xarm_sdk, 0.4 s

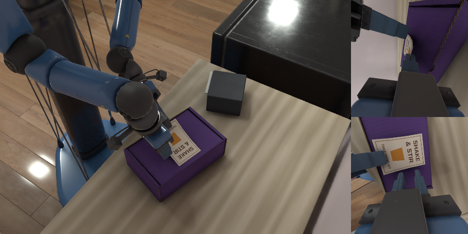R 506 -62 125, 5 23 -97, 100 -10 2, 27. L 454 -1 117, 88 -9 -47, -47 5 -88, 0. Base. Camera 896 -380 857, -46 44 -77, 71 71 -2
right.set_servo_cartesian([506.4, -61.9, 125.1, 178.6, -13.5, 84.8])
right.set_gripper_position(240)
left.set_servo_cartesian([454.5, -1.0, 116.9, -118.1, 0.0, -95.6])
left.set_gripper_position(2)
base.move(0.0, 0.0, 0.0)

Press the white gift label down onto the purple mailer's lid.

right.set_servo_cartesian([515.6, 1.5, 101.3, 178.1, -14.1, 84.9])
left.set_servo_cartesian([451.4, -0.5, 102.6, -118.2, -0.1, -95.6])
left.set_gripper_position(0)
